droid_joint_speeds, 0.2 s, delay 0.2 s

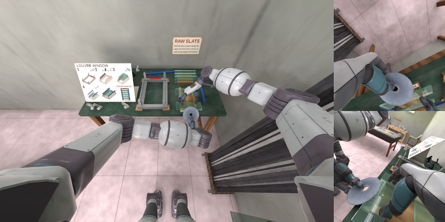R joints 74 36 -83 64 116 -72 -76, 684 -174 49, -20 0 -98, -11 99 2, 89, tips 24 2 153, 33 111 155, 10 111 152. L joints 57 5 -102 90 -3 -83 -73, 564 -192 -11, 100 1 -8, 7 9 99, 2, tips 23 -42 153, 33 -65 154, 8 -63 153. Torso joints 556. Base. Head 0 54. Camera 111 -1 726, 58 0 -81, 0 -100 0

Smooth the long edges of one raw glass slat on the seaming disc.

[0.00, 0.01, 0.00, 0.00, 0.00, 0.00, 0.00, 0.27, 0.000, 0.000, 0.000, 0.000, 0.000, 0.000, 0.000, 0.000, 0.000, 0.06, 0.48, -0.06, 0.38, -0.06, 0.09, 0.04, 1.00, 0.000, 0.000, 0.000, 0.000, 0.000, 0.000, 0.000, 0.000, 0.000, -0.001, 0.000, 0.000, 0.00, 0.00, 0.00]
